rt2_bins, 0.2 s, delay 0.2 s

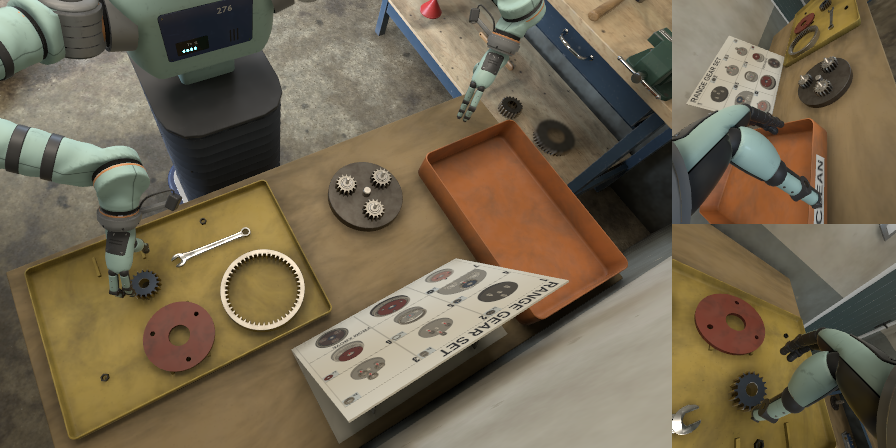R 481 -304 102, 0 1 -100, 77 -64 0, 70, tips 12 -3 105, 20 80 106, 6 81 105. L 437 460 178, 0 0 -100, -64 77 -1, 81, tips 13 10 103, 18 -89 104, 3 -90 105. Base. Camera 833 -184 890, -32 29 -90, 47 88 12

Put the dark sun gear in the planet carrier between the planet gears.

0 128 128 128 128 128 128 33 128 128 128 128 128 128 128 128 128 128 128 128 128 128 128 0 128 128 128 128 128 128 128 128 128 128 128 128
